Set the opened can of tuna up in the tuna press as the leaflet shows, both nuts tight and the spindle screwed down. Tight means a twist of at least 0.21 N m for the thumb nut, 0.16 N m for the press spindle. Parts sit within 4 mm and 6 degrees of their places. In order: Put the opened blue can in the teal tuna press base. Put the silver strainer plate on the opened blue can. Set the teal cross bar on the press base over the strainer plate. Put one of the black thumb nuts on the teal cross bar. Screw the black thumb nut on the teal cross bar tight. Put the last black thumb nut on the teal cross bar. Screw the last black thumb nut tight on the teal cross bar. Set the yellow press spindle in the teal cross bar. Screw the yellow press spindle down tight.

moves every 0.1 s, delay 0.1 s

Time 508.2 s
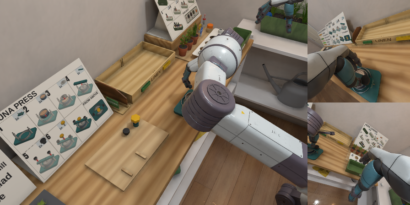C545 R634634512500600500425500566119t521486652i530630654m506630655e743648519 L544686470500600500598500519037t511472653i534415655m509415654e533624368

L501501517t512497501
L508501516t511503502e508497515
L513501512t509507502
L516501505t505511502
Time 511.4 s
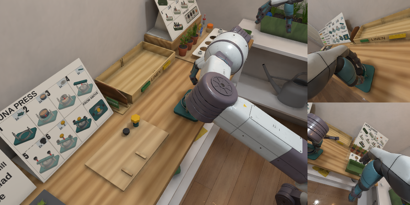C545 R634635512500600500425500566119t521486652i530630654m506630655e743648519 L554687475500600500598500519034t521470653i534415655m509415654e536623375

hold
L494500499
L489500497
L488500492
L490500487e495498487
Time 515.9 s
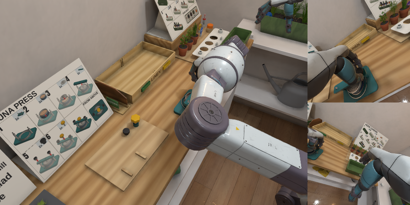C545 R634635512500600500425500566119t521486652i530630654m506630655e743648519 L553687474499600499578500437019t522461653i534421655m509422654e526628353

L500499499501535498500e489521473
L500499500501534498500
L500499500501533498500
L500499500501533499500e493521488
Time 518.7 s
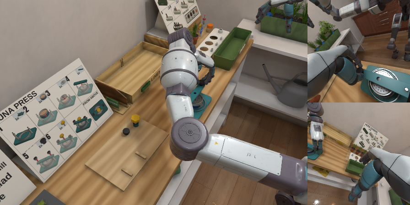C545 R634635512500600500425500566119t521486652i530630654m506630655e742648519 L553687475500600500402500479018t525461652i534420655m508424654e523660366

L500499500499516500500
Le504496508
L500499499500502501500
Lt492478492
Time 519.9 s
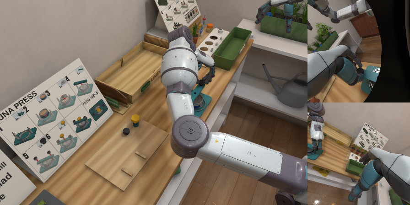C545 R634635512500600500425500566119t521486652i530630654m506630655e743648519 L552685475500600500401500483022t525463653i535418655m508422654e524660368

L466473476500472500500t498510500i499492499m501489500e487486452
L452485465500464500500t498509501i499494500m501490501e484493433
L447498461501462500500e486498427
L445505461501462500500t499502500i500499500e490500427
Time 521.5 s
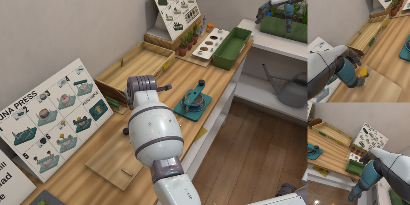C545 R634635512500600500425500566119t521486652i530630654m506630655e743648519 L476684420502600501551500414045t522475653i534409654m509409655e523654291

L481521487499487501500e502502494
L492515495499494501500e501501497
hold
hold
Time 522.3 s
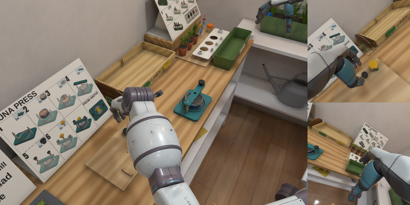C545 R634635512500600500425500566119t521486652i530630654m506630655e743648519 L466692413500600500570500428044t522475653i534410654m509410655e524656288

L499523500t500490500i500510500m500510500
L500521500t499494500m500506500
L500518500t499496500i500505500m500505500
L501514500t500501500i500501500m500501500
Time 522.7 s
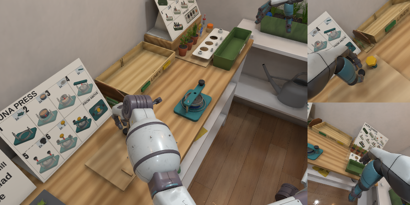C545 R634635512500600500425500566119t521486652i530630654m506630655e743648519 L466702414500600500570500428023t522464653i534420655m509421655e523659287

L500510500t501494498i499503499m500504498e501501497
L500506500t501493498e501497498
Lt501492498i500504499m500504499e500499500
Lt501491498i500504499
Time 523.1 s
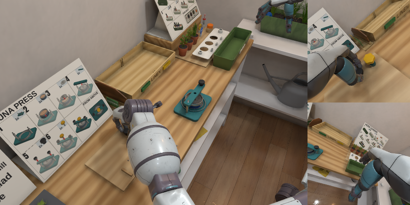C545 R634635512500600500425500566119t521486652i530630654m506630655e743648519 L466705414500600500570500428021t521463653i533422654m509423654e523660287

Lm500505499
Lt501490498i499505499
Lt501489497m500505498
L500501500t501488497
L500494500t501487497i499506499m500506498
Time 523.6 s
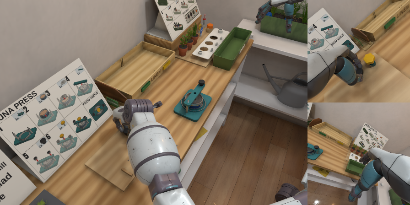C545 R634635512500600500425500566119t521486652i530630654m506630655e743648519 L466705414500600500570500428020t522463653i534422654m509423654e523660287

L500482501500499500500
L504461502500495500500t501485496i499507498m499507497
L511447505500490500500m499508497e499479510
L526449512500484500500t501485496e499475513
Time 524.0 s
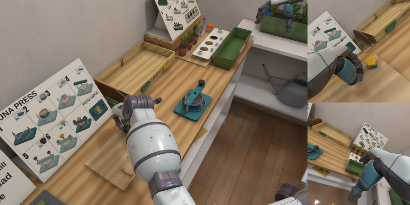C545 R634635512500600500425500566119t521486652i530630654m506630655e742648519 L466698414500600500572500430020t522463653i534422655m509423655e523658287

L541461519499480500500m500507497e497476520
L553477525499479500500t501486496e496478526
L557484527499478500500
L559491527499478500500t501487497i499506498m500506498
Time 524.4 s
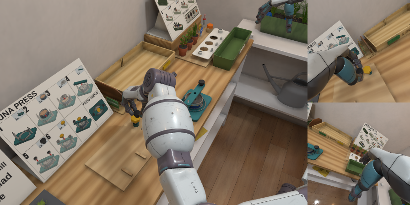C545 R634634512500600500425500566119t521486652i530630654m506630655e743648519 L481681421500600501587500451019t521463653i534422655m509423654e523649294

L559490527499478500500e495479545
L559491527499478500500e497476551
L559491527498478500500e500473557
L560493528498478499500t501488497e502476561
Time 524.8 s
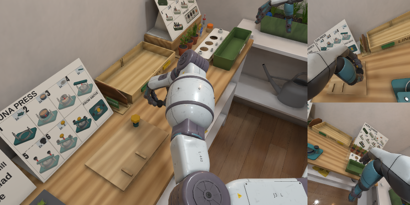C545 R634634512500600500425500566119t521486652i530630654m506630655e743648519 L505678431500600501598501480020t521463653i534422654m509423655e521640311

L558495527498479499500e504480562
L551500524499481500500i499505499m500506498e507480555
L541506519499485500500t501489497e511476545
L527513511499490500500e509483530
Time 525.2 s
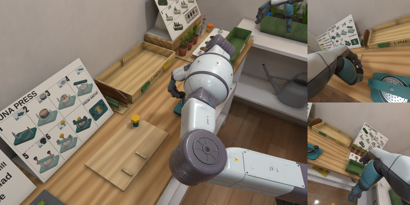C545 R634635512500600500425500566119t521486652i530630654m506630655e743648519 L528676442500600501600500509020t521463653i534422654m509423655e522632334

L514516506499494499500m499505498e504495518
L505513502t500490497
hold
Lm500505498
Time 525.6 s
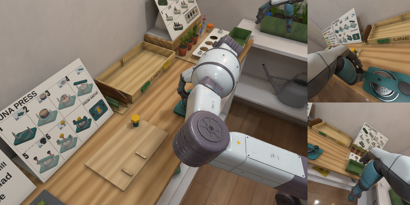C545 R634635512500600500425500566119t521486652i530630654m506630655e743648519 L535681445500600500598500520020t521463653i534422655m509423655e524628342

Lt501489497i499506498m500506498
Lt501487497
L499502500m500507497
L498505499i499506498
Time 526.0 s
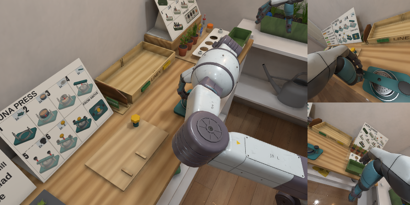C545 R634635512500600500425500566119t521486652i530630654m506630655e743648519 L535681445500600500598500519020t521463653i534422655m509423655e524628342

L498506499
L499506500
L500505500
L501505500
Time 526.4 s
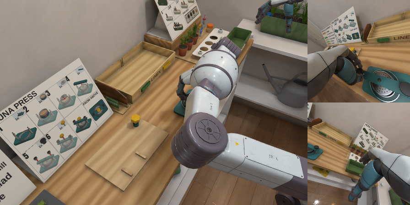C545 R634635512500600500425500566119t521486652i530630654m506630655e743648519 L535683445500600500598500520020t521463653i534422654m509423654e524629342

L501504500
L500504500
L500504500
hold
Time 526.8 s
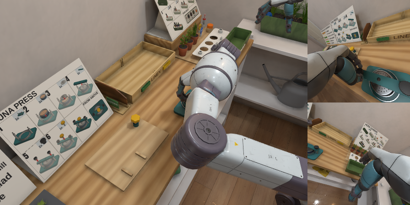C545 R634635512500600500425500566119t521486652i530630654m506630655e743648519 L535685445500600500598500519020t521463653i534422654m509423654e523630342

L500500500
hold
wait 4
L500500499500514500500
L500500499500529500500
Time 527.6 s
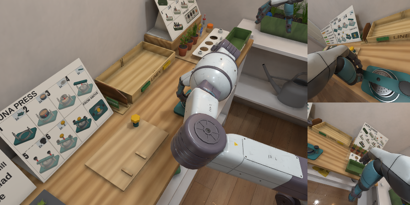C545 R634635512500600500425500566119t521486652i530630654m506630655e743648519 L535685445500600500598500519020t521463653i534422654m509423654e523631342

L500500498501543500500e494510455
L500501498501551500500
L500500498501555499500e494523441
L499500498501554499500
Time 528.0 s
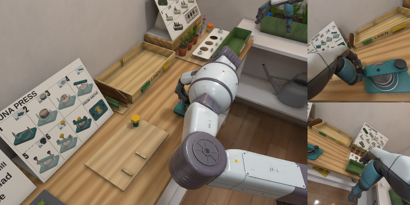C545 R634635512500600500425500566119t521486652i530630654m506630655e743648519 L535685445500600499594500466020t522462653i534422654m509423654e521635327

L499500499502546499500e498523457
L499500499502536499500
L500500499502522499500
hold
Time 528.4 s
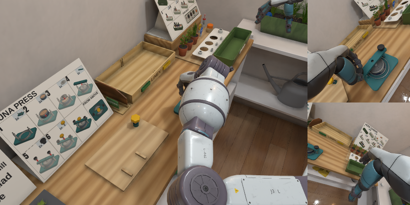C545 R634635512500600500425500566119t521486652i530630654m506630655e743648519 L534685445499600499554500416019t522462653i534421654m509423654e520643311

hold
hold
L500500499500498499500t500493498i499505499m500504499
L500501499500496499500t500499500i500501500m500501500
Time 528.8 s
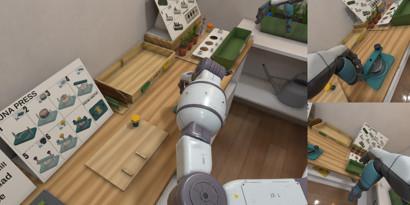C545 R634635512500600500425500566119t521486652i530630654m506630655e743648519 L534685445499600500547501412019t522462653i534421654m509423654e520645309

L500501500500492500500t500501500i500499500m500499500
L500502500499487500500
L500502500499472500500t500501500i500499500
L501502500499458500500t500501500i500499500m500499500
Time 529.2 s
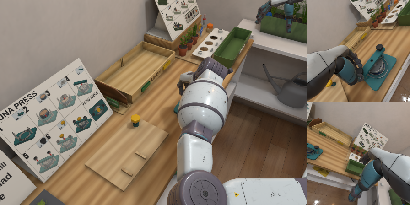C545 R634635512500600500425500566119t521486652i530630654m506630655e743648519 L534685444500600501554501416022t522463653i534420655m509421655e520644311

L501501501499449501500t500504500i500496500m500496500
L501500502499446501500t500506500i499494500m500494500e504478556
L501499502498445501500t500504500
L501499502498448502500t500502500i499499500e512471557
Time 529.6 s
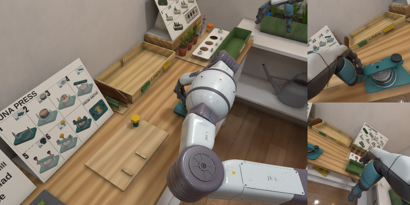C545 R634635512500600500425500566119t521486652i530630654m506630655e743648519 L535686444501600501595499469030t522467653i534415655m509417655e520638327

L501499502498465502500e513471539
L500498501498485502500i500502500
L500499499
hold
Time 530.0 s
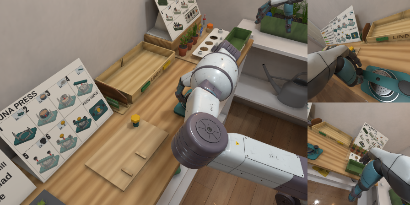C545 R635635512500600500425500566119t521486652i530630654m506630655e743648519 L535686445500600501598500519034t522469653i533414655m509415655e524629342

hold
hold
L500500501
hold
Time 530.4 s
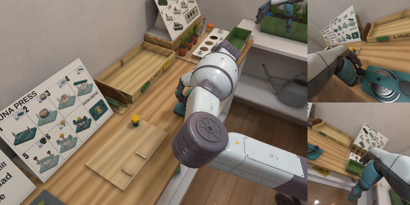C545 R634635512500600500425500566119t521486652i530630654m506630655e743648519 L535686445499600500598501519034t522469653i534415655m509415655e524629342

hold
L494501499
L489501497
L488501492
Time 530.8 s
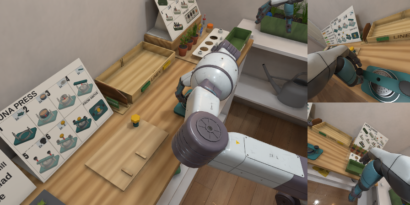C545 R634635512500600500425500566119t521486652i530630654m506630655e743648519 L534686445499600500598501519034t522469653i534415655m509415655e524629342

L490501488
L489501487t499493499
L486501489t499490499
L483502495t500487499
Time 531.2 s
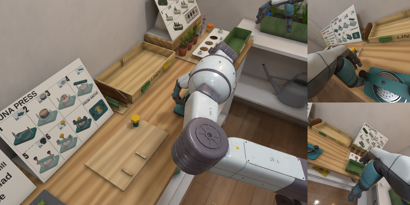C545 R635635512500600500425500566119t521486652i530630654m506630655e743648519 L531686441500600500598500519043t521478654i534415655m509415655e523630337

L483502501t503486499e500499496
L486501508t506488499
L490500513t508492499
L496501516t508498499
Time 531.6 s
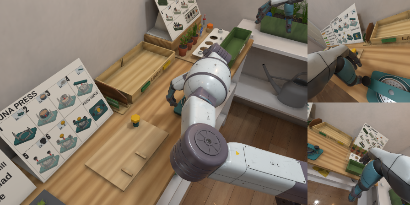C545 R634634511500600500425500566119t521486652i530630654m506630655e743648519 L524686440500600500598500519029t517465653i534415655m509415655e523631334

L501501516t505502500
L507501513t503505501
L511501509t501507502
L514501504t499509502
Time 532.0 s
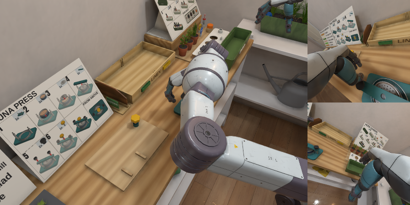C545 R634635512500600500425500566119t521486652i530630654m506630655e743648519 L524686446500600500598500519025t524460651i534415655m509415655e523631340

L516501499t497512502
L515501493t494514502e501496497
L513501488t490515502
L507501483t488512501
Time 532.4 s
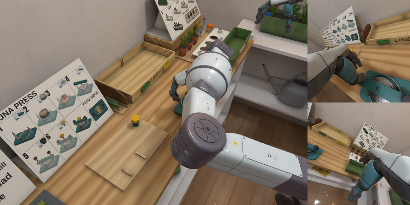C545 R634635512500600500425500566119t521486652i530630654m506630655e743648519 L529686447499600500598501520029t531464652i534415655m509415655e524630342

L500501482t488506500
L492501485t489499499
L487501490t493495499
L485501496t497492500
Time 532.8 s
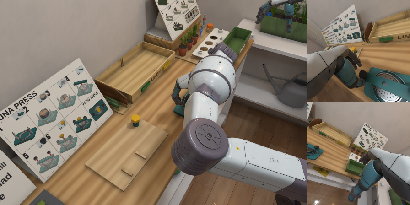C545 R635634512500600500425500566119t521486652i530630654m506630655e743648519 L530686441499600500598501519044t519479654i534415655m509415655e523630337

L486500501t501492500
L488500506t504492500
L491500511t507492500
L495501515t510493500e502497513
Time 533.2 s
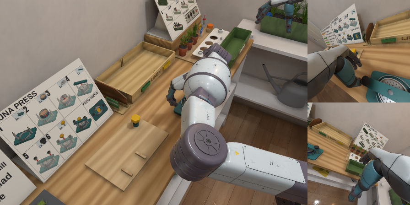C545 R634635512500600500425500566119t521486652i530630654m506630655e743648519 L525686440500600500598500519039t512474653i534415655m509415655e522631335

L501501517t511497500
L508501515t511502501
L513502512t508507502
L515502505t505511502
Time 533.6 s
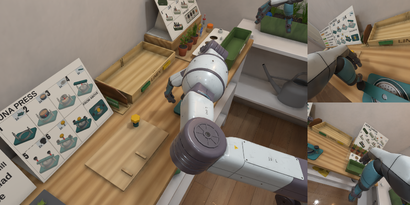C545 R634635512500600500425500566119t521486652i530630654m506630655e743648519 L523686445500600500598500519025t519460651i534415655m509415655e523631340

L516502499500500500500t501513502
L515501493t497514502
L512501488t493512502
L506501485t492509501e499498487
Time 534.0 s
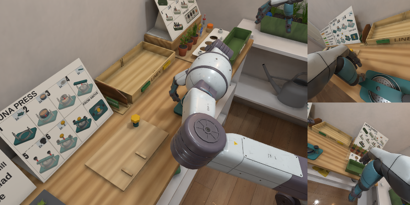C545 R634635512500600500425500566119t521486652i530630654m506630655e743648519 L529686447500600500598500520032t532467653i534415655m509415655e523630342

L500501483t491504501
L493501485t490498500
L488501489t490492499
L485501495t493488498
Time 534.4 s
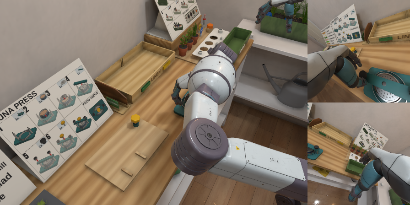C545 R635635512500600500425500566119t521486652i530630654m506630655e743648519 L530686441500600500598500519047t524482655i534415655m509415655e523630337

L484501501t498486498
L487501507t502487499
L490501511t506489499
L496501515t508493500e502497513
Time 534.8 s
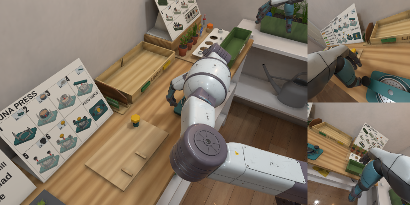C545 R634634512500600500425500566119t521486652i530630654m506630655e743648519 L524687440500600500598500519036t512471653i534415655m509415655e522632335

L501501516t509498500
L508501514t508502501
L512501510t507506502
L515501505t504510502
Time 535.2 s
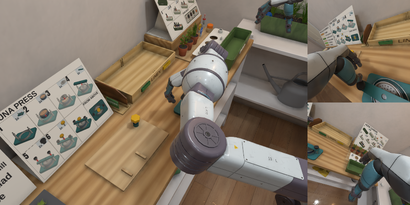C545 R634635512500600500425500566119t521486652i530630654m506630655e743648519 L523686445500600500598500519024t519460651i534415655m509415655e523631340

L518502500t501513503
L523502495t497515503
L526501491t492516503e502496502
L518500492t491514502e502495500
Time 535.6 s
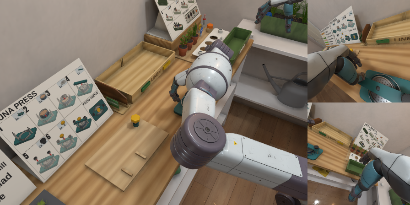C545 R634635512500600500425500566119t521486652i530630654m506630655e743648519 L530687447500600500598500520028t532463652i534415655m509415655e523630343

L507500496t493504500
Lt497497499
Lt499494499
hold
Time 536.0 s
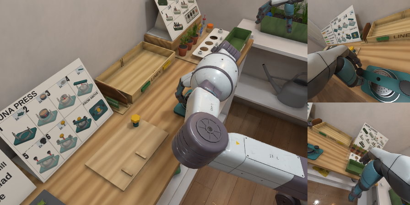C545 R634634512500600500425500566119t521486652i530630654m506630655e743648519 L535687445499600500598501519039t521474654i534415655m509415655e524629342

hold
L501499499
L501499499
hold
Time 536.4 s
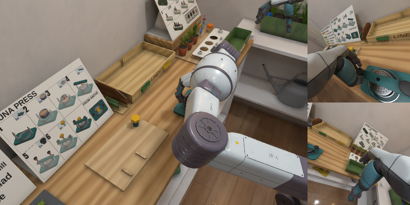C545 R634635512500600500425500566119t521486652i530630654m506630655e743648519 L535687445500600500598500519034t521470653i534415655m509415655e524629342

hold
hold
L495500499
L490500497
L488500492
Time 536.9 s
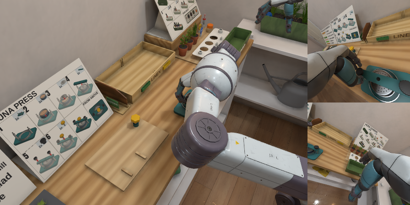C545 R634635512500600500425500566119t521486652i530630654m506630655e743648519 L535687445500600500598500519034t521470653i534415655m509415655e524629342

L490500488
L489501487t499494499
L486501489t499491499
L484501495t501489499
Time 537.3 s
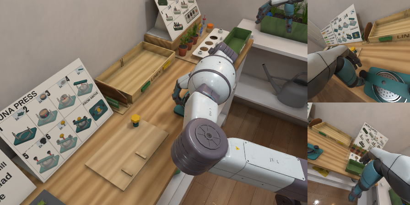C545 R635635512500600500425500566119t521486652i530630654m506630655e743648519 L531686441500600500598500519042t520477654i534415655m509415655e523631337

L483501501t503488499
L486501508t505490499e501498504
L490501513t507492499
L496501516
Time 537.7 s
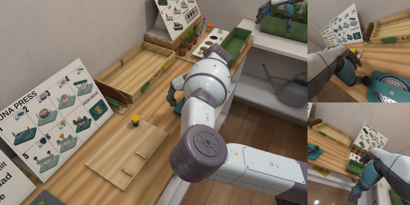C545 R634634511500600500425500566119t521486652i530630654m506630655e743648519 L524687440500600500598500519031t517466653i534415655m509415655e522631334

L502502516t505501500
L507501513t504505501
L511501510t502508502
L514501504t500510502
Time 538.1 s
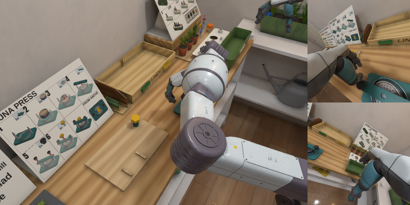C545 R634635512500600500425500566119t521486652i530630654m506630655e743648519 L524687446500600500598500519024t524459651i534415655m509415655e523631340

L516501499t498512502
L516501493t494515503
L513501488t490516503e500497492
L507501484t489515502
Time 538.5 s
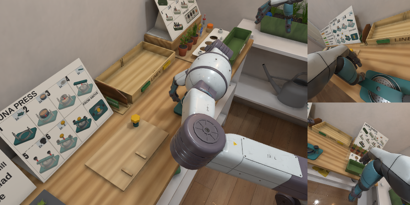C545 R634635512500600500425500566119t521486652i530630654m506630655e743648519 L529687447499600500598500520028t532463652i534415655m509415655e523631342

L500502482t488507500
L493501485t489499499
L488501490t492495499
L486500497t496493499
